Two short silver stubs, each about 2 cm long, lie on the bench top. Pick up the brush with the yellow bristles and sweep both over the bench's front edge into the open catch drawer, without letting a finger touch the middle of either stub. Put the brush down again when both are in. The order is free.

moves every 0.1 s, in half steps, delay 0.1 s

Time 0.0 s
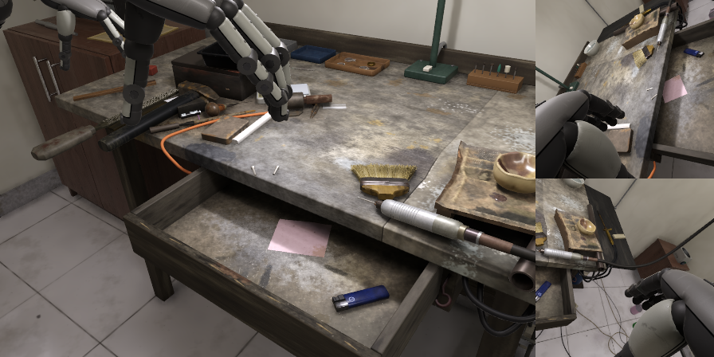C534 R485530320500600500599500511081t513490603i518589604m503590605r489590602l476588586e484484241 L431551413500600500401500490080t513510603i518411604m503411605r489410602l476412586e357565404

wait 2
Li501500500r500509501l500502501
Lm501500500r500536496l502520506
Li502500500m502500500r502553473l505545497
Lr502543457l506551473
Lr502519463l503531461
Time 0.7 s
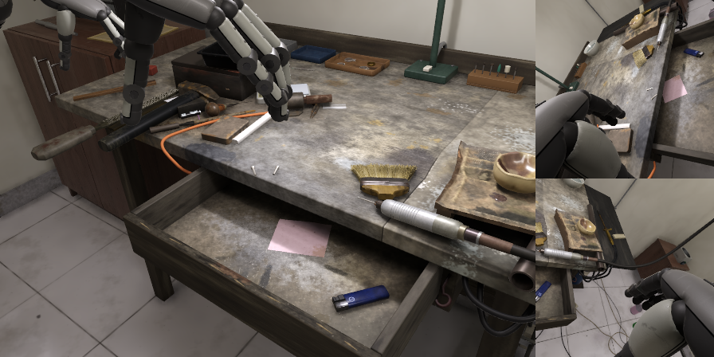C534 R485530320500600500599500511081t513490603i518589604m503590605r489590602l476588586e484484241 L431551413500600500401500490080t513510603i519411604m504411605r489448596l479436591e357565404

Ll501509472
Ll500499487
L500500500r500499496l501500495
R500500500 L513504498l501500497e497490504
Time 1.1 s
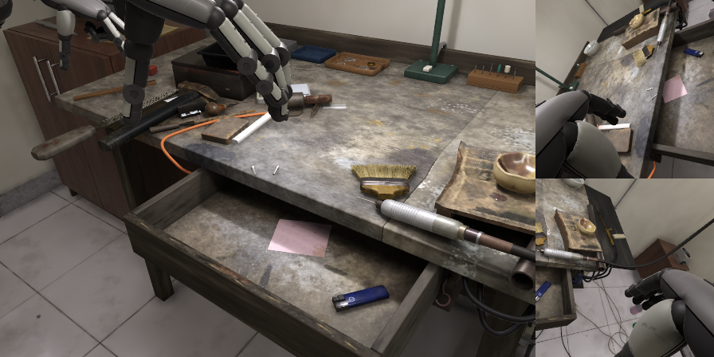C534 R485530320500600500599500511081t513490603i518589604m503590605r489590602l476588586e484484241 L431551413500600500401500490080t513511603i520411604m505411605r491467559l482467553e357565404

L534508493502502499500e499480512
L561514489504504500500
L584522487507506501500
L599526484506506499500
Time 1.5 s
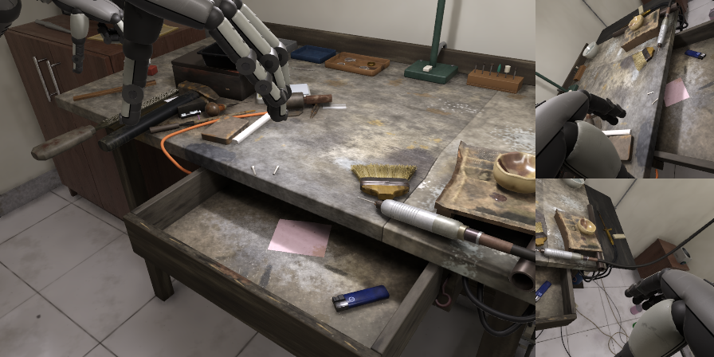C534 R484530320500600500599500511081t513490603i518589604m503590605r489590602l476588586e484484241 L438553412500600502400500491080t513511603i520411604m505411605r491466556l482467550e358561408

L602526481506506499500
L603526480506508499500
L606526481508508498500
L605526484508506498500
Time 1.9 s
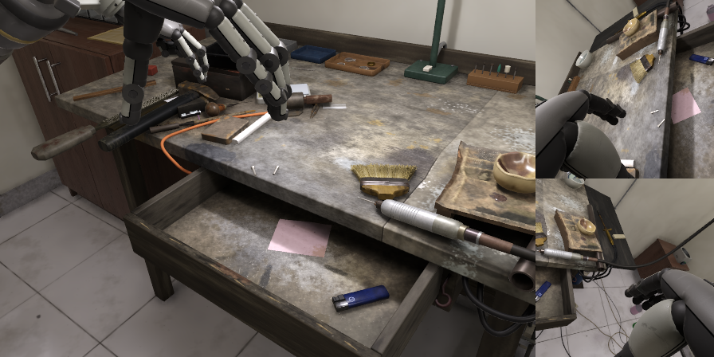C534 R484530320500600500599500511081t513490603i518589604m503590605r489590602l476588586e484484241 L460558408499600506400500497080t513511603i520411604m505411605r491466556l482467550e370552418

L605526484508506498500
L604526482506506499500
L606526481506508499500
L607526483507508497500
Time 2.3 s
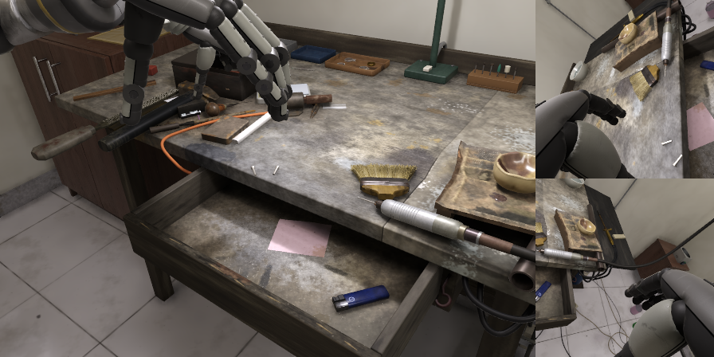C534 R485530320500600500599500511081t513490603i518589604m503590605r489590602l476588586e484484241 L483564404500599512400500501080t513511603i520411604m505411605r491466556l482467550e388537427

L605524484507506497500
L605526484506506499500e608428491
L604530482506506499500
L600538482506506499500
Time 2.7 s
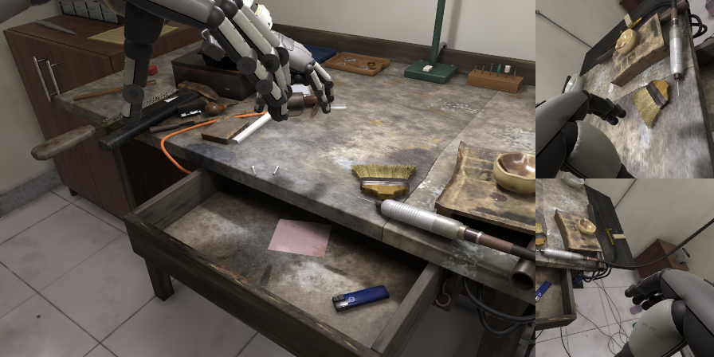C534 R485530320500600500599500511081t513490603i518589604m503590605r489590602l476588586e483484241 L506570401501598517400500507080t513511603i520411604m505411605r491466556l482467550e411519428

L592542485505506497500
L575538486505506497500
L553530490
L531516494
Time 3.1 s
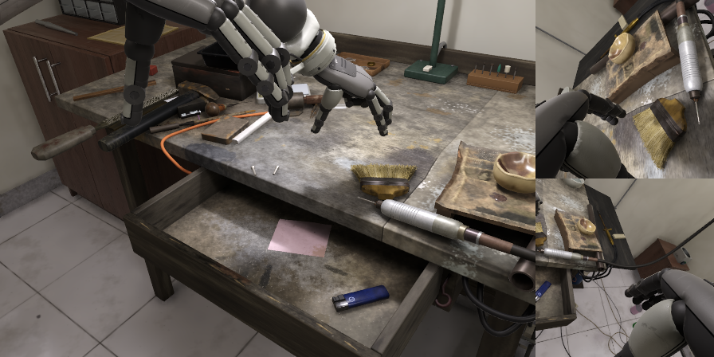C534 R485530320500600500599500511081t513490603i518589604m503590605r489590602l476588586e483484241 L525578398502598522401499511080t513511603i520411604m505411605r491466556l482467550e432512422

L511506499
hold
hold
L502502499
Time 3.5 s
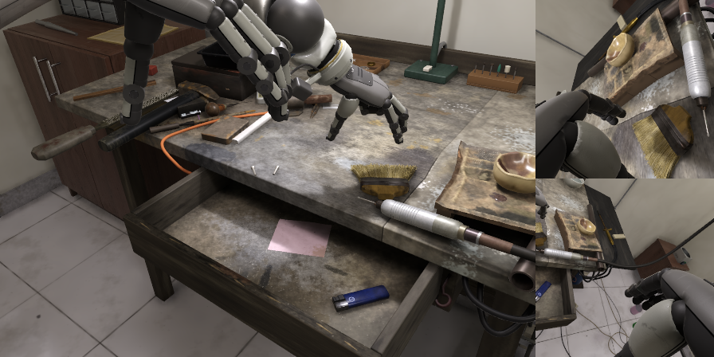C534 R485530320500600500599500511081t513490603i518589604m503590605r489590602l476588586e483484241 L529581397503598522401500512080t513511603i520411604m505411605r491466556l482467550e436512420

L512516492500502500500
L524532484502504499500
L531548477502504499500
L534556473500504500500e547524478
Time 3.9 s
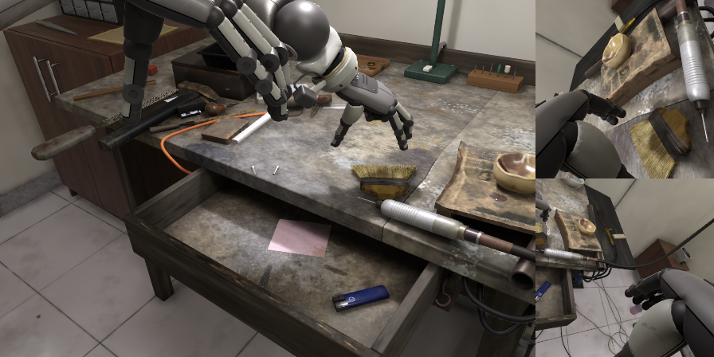C534 R484530320500600500599500511081t513490603i518589604m503590605r489590602l476588586e483484241 L532584395503597522401500513080t513511603i520411604m505411605r491466556l482467550e440513419

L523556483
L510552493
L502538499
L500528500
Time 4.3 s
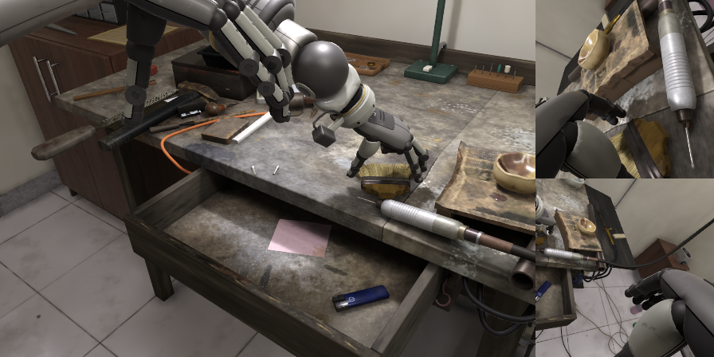C534 R485530320500600500599500511081t513490603i518589604m503590605r489590602l476588586e484484241 L537596392503597522401500515080t513511603i520411604m505411605r491466556l482467550e448518415

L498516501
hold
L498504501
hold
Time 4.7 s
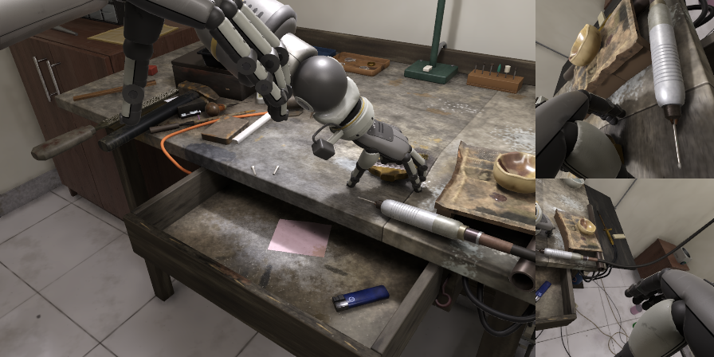C534 R484530320500600500599500511081t513490603i518589604m503590605r489590602l476588586e484484241 L537599392504597522401501515080t513511603i520411604m505410605r491466556l482467550e449519414

L500500500
L500482500
L500460504
L499442522501504502500
L497438541501510502500
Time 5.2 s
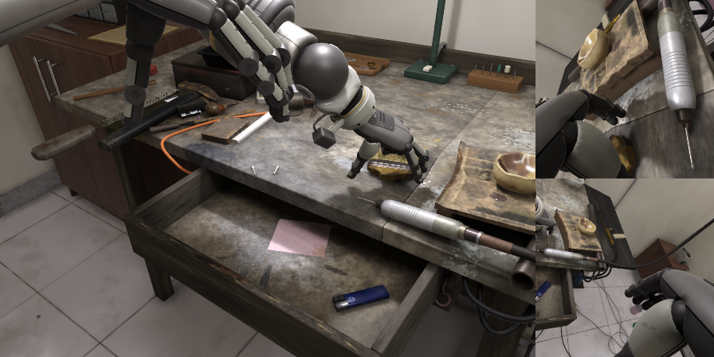C534 R485530320500600500599500511081t513490603i518589604m503590605r489590602l476588586e484484241 L537594393504597522401500515080t513511603i520411604m505410605r491466556l482467550e448517415

L500448560500514500500
L498462572500516500500
L498472561500516500500
L499478545500512500500
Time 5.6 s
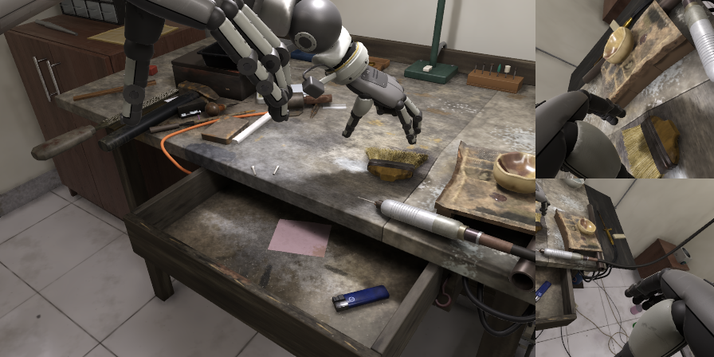C534 R485530320500600500599500511081t513490603i518589604m503590605r489590602l476588586e484484241 L536583406506597522403500526080t513511603i520411604m505410605r491466556l482467550e441513418

L499488522
L501498506
hold
hold
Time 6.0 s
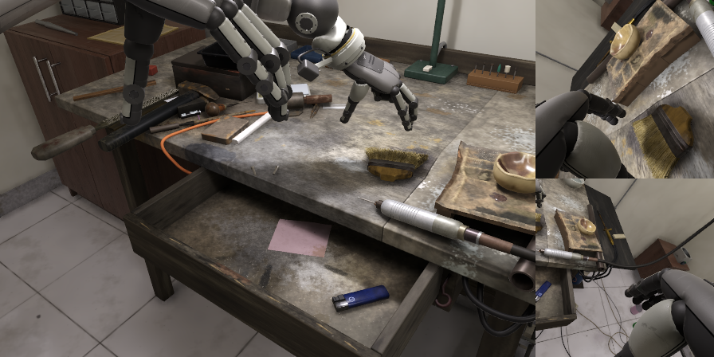C534 R485530320500600500599500511081t513490603i518589604m503590605r489590602l476588586e484484241 L536581410506597522404500529080t513511603i520411604m505410605r491466556l482467550e439513419

L508516489500504500500
L516532477500508500500
L521546470501510502500e531522485
L521552470500510500500
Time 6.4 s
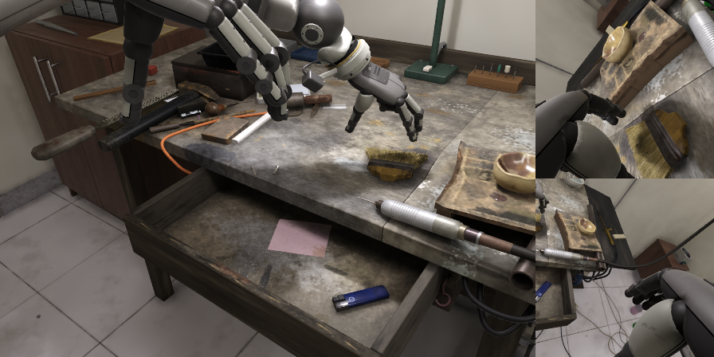C534 R485530320500600500599500511081t513490603i518589604m503590605r489590602l476588586e484484241 L539586407507597522406499533080t513511603i520411604m505410605r491466556l482467550e441514418

L513552481
L506546493
L502536499
L500526500
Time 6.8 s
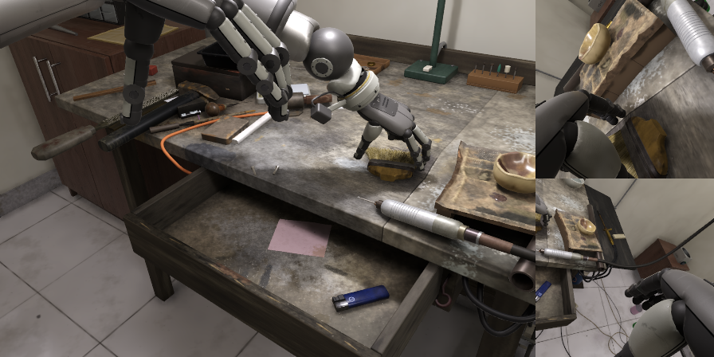C534 R485530320500600500599500511081t513490603i518589604m503590605r489590602l476588586e484484241 L541597403508597521407500536080t513511603i520411604m505410605r491466556l482467550e447519416

L498514501
hold
hold
hold
L500498500t500497501i500507501m500504500
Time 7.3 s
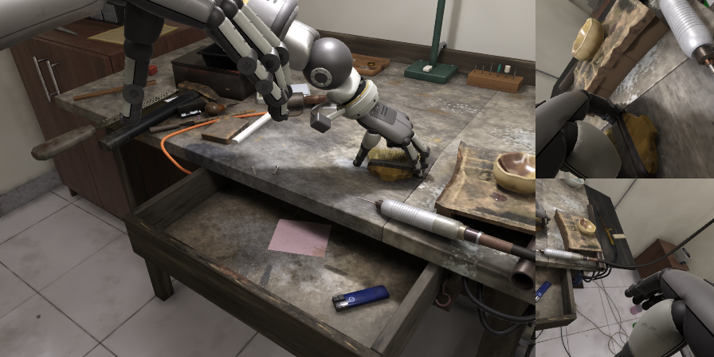C534 R485530320500600500599500511081t513490603i518589604m503590605r489590602l476588586e484484241 L541599403508597521407500536080t513511603i520411604m505410605r491466556l482467550e448521415

Lt500495501i500508501m500505500
L501498502i500507501m500505500
Lt500496500i500506500m500505500
L500500500t500494500i500506500m500505500
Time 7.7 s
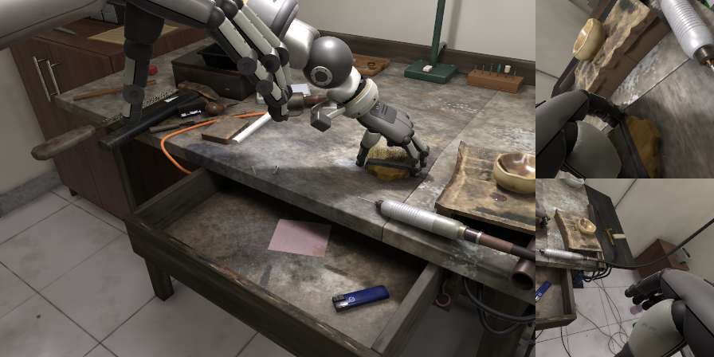C534 R485530320500600500599500511081t513490603i518589604m503590605r489590602l476588586e484484241 L541599403508597521407500536076t513506604i520418605m505416605r491466556l482467550e448520415

Lt500494500i500506500m500505500
Lt500499500i500501500m500505500
Lt500496501i500503501m500501500
Lt500477501i499512501m500509500r500500498l500500499
Lt502457495i499522500m500518498l500500498
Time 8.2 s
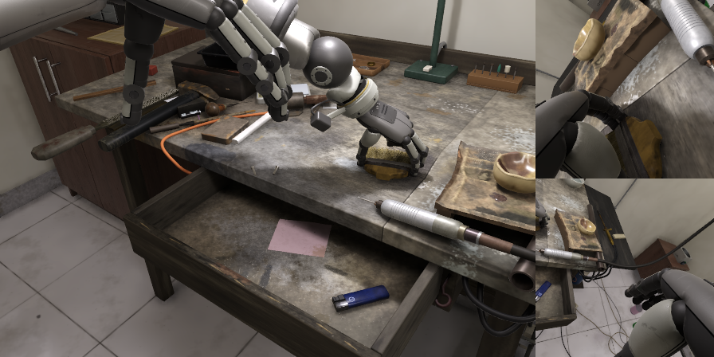C534 R485530320500600500599500511081t513490603i518589604m503590605r489590602l476588586e484484241 L541598403508597521407500536071t513504604i520420605m505420605r491466556l482467550e448520415

Lt504445487i498530497m500526495r500500497
Lt504447487l501500498
Li498531497m499527495r500500498l501500498
Lr500500498
